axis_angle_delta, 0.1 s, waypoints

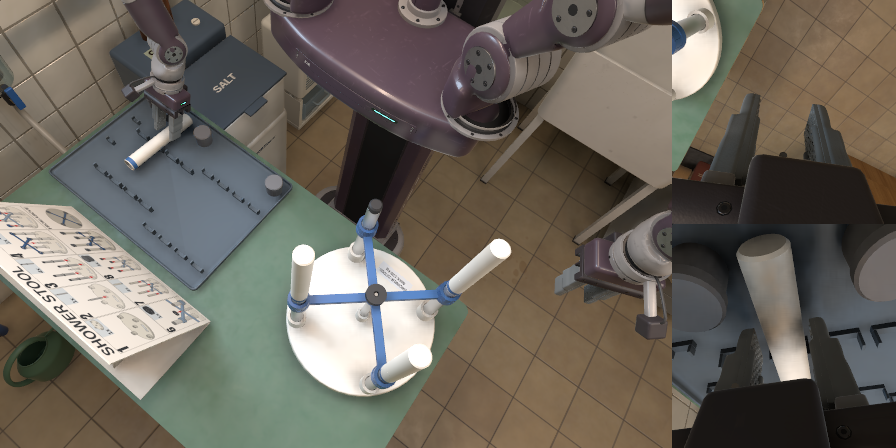R 277 -404 42, 31 1 -95, -1 100 0, 38. L 191 475 335, 0 0 -100, -38 93 0, 36. Base. Camera 617 243 968, -39 -18 -90, -60 79 10

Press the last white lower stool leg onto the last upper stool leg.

right position: 0.0 -0.1 -1.8; rotation: -0.82 -0.33 0.47 0.3
left position: 0.0 0.0 0.0; gripper: 3.7
base: 0.0 -0.1 0.0
